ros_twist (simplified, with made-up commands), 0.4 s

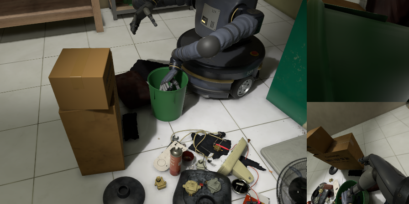R 486 -83 470, 29 77 -57, 83 -49 -25, 96, tips 15 -12 123, 21 106 124, 4 106 125, -13 107 122, -28 104 102. L 464 148 166, 6 70 -71, -98 19 10, 21, tips 17 -22 107, 17 -72 107, 6 -43 74, -10 -41 65, -21 -40 59. Camera 1091 969 1064, -39 -63 -67, -84 54 -2

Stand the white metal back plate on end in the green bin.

right_twist: {linear: {x: 0.000, y: 0.000, z: 0.000}, angular: {x: 0.00, y: 0.00, z: 0.00}}
right_gripper: {position: 0.096}
right_thumb: {thumb_x: 0.000, thumb_y: 0.000, thumb_z: 0.000}
right_index: {index_x: 0.000, index_y: 0.000, index_z: 0.000}
right_middle: {middle_x: 0.000, middle_y: 0.000, middle_z: 0.000}
right_ring: {ring_x: 0.000, ring_y: 0.000, ring_z: 0.000}
right_little: {little_x: 0.000, little_y: 0.000, little_z: 0.000}
left_twist: {linear: {x: -0.003, y: -0.019, z: 0.060}, angular: {x: 0.00, y: 0.00, z: 0.00}}
left_gripper: {position: 0.021}
left_thumb: {thumb_x: 0.000, thumb_y: 0.000, thumb_z: 0.000}
left_index: {index_x: 0.000, index_y: 0.000, index_z: 0.000}
left_middle: {middle_x: 0.000, middle_y: 0.000, middle_z: 0.000}
left_ring: {ring_x: 0.000, ring_y: 0.000, ring_z: 0.000}
left_little: {little_x: -0.001, little_y: 0.002, little_z: 0.002}
